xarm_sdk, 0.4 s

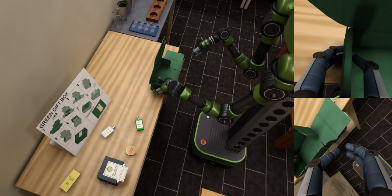R 455 -207 956, 43 9 -90, -61 -71 -36, 14, tips 0 -16 145, 12 15 146, -12 15 146. L 653 135 890, 67 0 -75, -1 -100 -2, 3, tips 0 15 144, 12 -5 146, -12 -5 145. Base. Camera 492 935 2089, 14 -51 -85, -95 -30 3
right.set_servo_cartesian([455.0, -206.8, 956.0, -158.3, -14.7, -46.2])
right.set_gripper_position(94)
right.move_thumb(0.0, -16.1, 145.4)
right.move_index(11.5, 14.9, 146.2)
right.move_middle(-11.5, 15.1, 146.2)
left.set_servo_cartesian([652.9, 134.9, 890.4, -178.8, -41.8, -1.7])
left.set_gripper_position(23)
left.move_thumb(0.0, 15.2, 144.0)
left.move_index(11.5, -5.3, 145.5)
left.move_middle(-11.5, -5.5, 144.7)
base.move(0.0, 0.0, 0.0)

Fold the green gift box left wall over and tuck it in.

right.set_servo_cartesian([456.3, -209.8, 957.1, -159.4, -14.3, -44.7])
right.set_gripper_position(91)
right.move_thumb(0.0, -16.2, 145.3)
right.move_index(11.5, 15.4, 146.4)
right.move_middle(-11.5, 14.6, 146.0)
left.set_servo_cartesian([647.6, 135.6, 890.8, -178.8, -41.8, -0.4])
left.set_gripper_position(0)
left.move_thumb(0.0, -5.8, 134.0)
left.move_index(11.5, 10.4, 138.0)
left.move_middle(-11.5, 7.7, 138.2)
base.move(0.0, -0.1, 0.0)
